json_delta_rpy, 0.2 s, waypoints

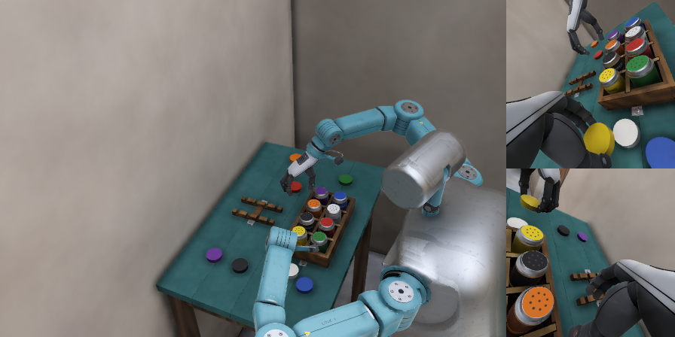R 569 -106 953, 0 1 -100, 65 76 1, 56, tips 15 11 124, 22 82 125, 4 82 125. L 473 174 930, 0 0 -100, -74 67 0, 45, tips 15 -16 124, 21 -76 126, 4 -75 125. Base. Camera -55 914 2004, 49 -61 -62, -82 -57 -8

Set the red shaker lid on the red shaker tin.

{"right": {"position": {"x": 32.5, "y": -38.8, "z": -17.0}, "rotation": {"roll": 0.0, "pitch": 0.0, "yaw": 2.0}, "thumb": {"thumb_x": 0.1, "thumb_y": 0.1, "thumb_z": 0.0}, "index": {"index_x": 0.0, "index_y": 0.2, "index_z": 0.0}, "middle": {"middle_x": 0.0, "middle_y": 0.2, "middle_z": 0.0}}, "left": {"position": {"x": 4.1, "y": -51.1, "z": 18.0}, "rotation": {"roll": 0.0, "pitch": -0.1, "yaw": 0.0}, "grip": 0.31, "thumb": {"thumb_x": 1.0, "thumb_y": -13.4, "thumb_z": -1.8}, "index": {"index_x": -0.6, "index_y": 9.6, "index_z": -1.1}, "middle": {"middle_x": 0.6, "middle_y": 4.1, "middle_z": -0.8}}, "base": {"forward": -0.2, "left": 0.1, "turn_left": 0.0}}
